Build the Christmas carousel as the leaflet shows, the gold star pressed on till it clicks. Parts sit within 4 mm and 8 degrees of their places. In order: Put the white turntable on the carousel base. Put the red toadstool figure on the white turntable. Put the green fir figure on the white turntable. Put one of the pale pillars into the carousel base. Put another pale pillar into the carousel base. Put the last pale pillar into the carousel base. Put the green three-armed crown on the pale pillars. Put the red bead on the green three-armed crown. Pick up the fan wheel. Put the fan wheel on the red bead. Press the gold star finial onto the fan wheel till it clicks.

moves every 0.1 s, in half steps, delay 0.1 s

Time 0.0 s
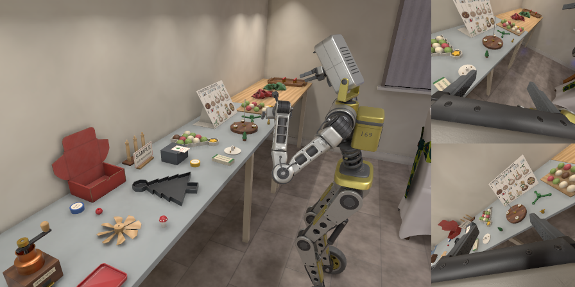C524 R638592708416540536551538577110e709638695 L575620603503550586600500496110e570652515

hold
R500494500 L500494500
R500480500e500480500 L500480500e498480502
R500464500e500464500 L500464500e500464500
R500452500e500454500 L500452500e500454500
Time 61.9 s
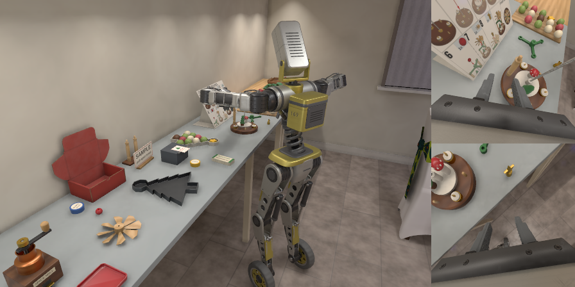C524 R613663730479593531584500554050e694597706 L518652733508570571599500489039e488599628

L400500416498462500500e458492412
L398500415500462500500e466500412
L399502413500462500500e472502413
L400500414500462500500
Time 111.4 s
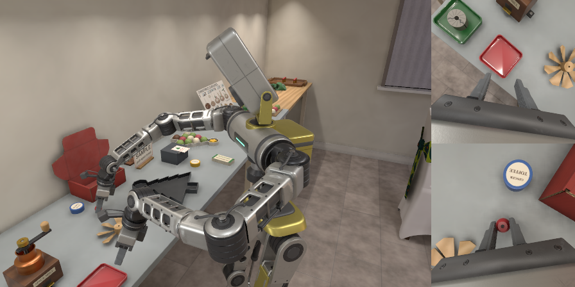C524 R377682501467594491474500597027e447603550 L427664420460592502503499600052e502606373

R540390485500490500500 L469510630502532513500
R546388482500490498500e512436535 L469512630502532513500
R550388483500490498500 L469510629502532511500
R550390483500488498500 L470510623502530511500e455508575
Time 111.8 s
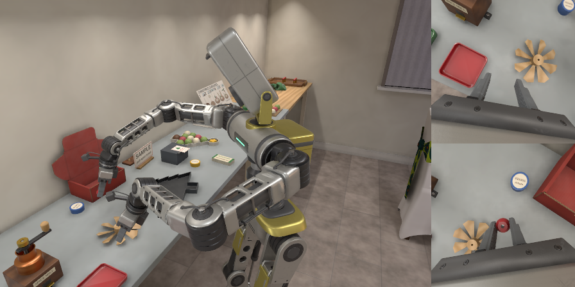C524 R385658497467594489468500595027e450590558 L421666448455588513526499596052e491610388

R550388481500488498500 L476508601502524511500
R550388481500488498500 L482504574502518509500
R548392481500490500500 L490504539501510504500
R546398482500490500500
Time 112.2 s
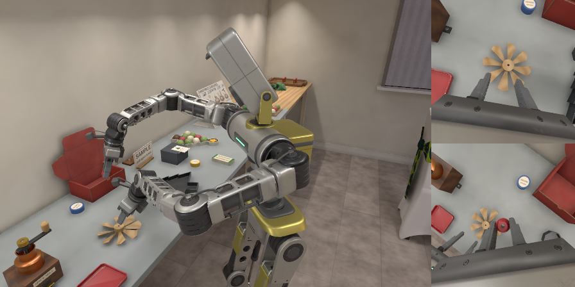C524 R396635494469594486460500591027e453580562 L417668468452585522542500591052e486611399

R537416487500492498500
R526440491500494498500
R514470492
R505490497
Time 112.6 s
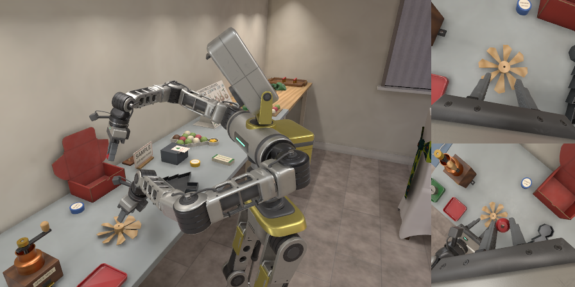C524 R403619491470594485455500589027e454575562 L417668468452585522542500591052e486612399

hold
hold
L488518508
L475538515
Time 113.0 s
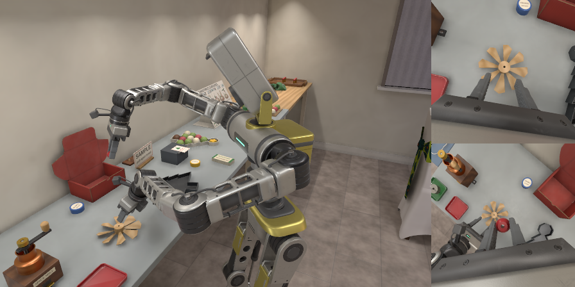C524 R404618491470594485455500589027e454575562 L416668468452585522542500591052e485612400

L470550519
L470550517
L475544514
L477538512
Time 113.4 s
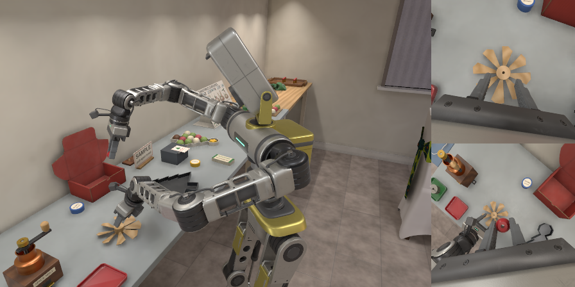C524 R403618491470594485455500589027e454575562 L410679472452585522542500591052e484618409

L480534510
L482530507
L491518504
hold
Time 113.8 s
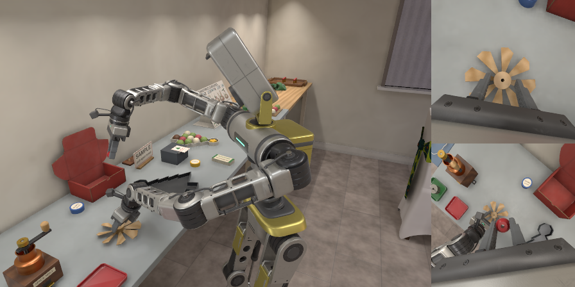C524 R403618491470594485455500589027e454575562 L406686474452585522542500591052e484621415

hold
hold
L498500498500500500479
hold
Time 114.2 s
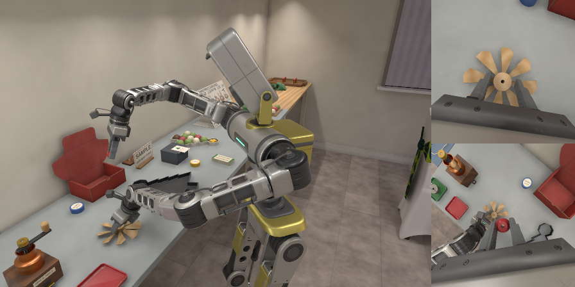C524 R403618491470594485455500589027e454575562 L406686474452585522542500591037e484621415

L500500500
hold
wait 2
L500472500500500500490
L501444494
